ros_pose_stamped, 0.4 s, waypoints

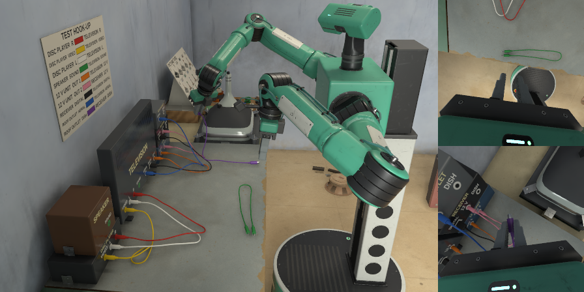R 634 -157 194, 33 -36 -87, -75 -66 -1, 12. L 354 369 274, 14 0 -99, 0 -100 0, 22. Base. Camera 357 1402 809, 11 -89 -44, -99 -11 -2
right_pose: {position: {x: 0.6338, y: -0.1574, z: 0.1943}, orientation: {x: 0.881, y: -0.400, z: 0.232, w: 0.101}}
right_gripper: {position: 0.0117}
left_pose: {position: {x: 0.3540, y: 0.3694, z: 0.2736}, orientation: {x: -0.998, y: 0.000, z: -0.069, w: 0.001}}
left_gripper: {position: 0.0216}
base: {forward: 0.0000, left: 0.0000, turn_left: 0.000}

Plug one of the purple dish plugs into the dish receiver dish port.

right_pose: {position: {x: 0.7063, y: -0.1808, z: 0.1558}, orientation: {x: 0.955, y: -0.153, z: 0.253, w: 0.038}}
right_gripper: {position: 0.0000}
left_pose: {position: {x: 0.3538, y: 0.3696, z: 0.2737}, orientation: {x: -0.998, y: 0.000, z: -0.069, w: 0.002}}
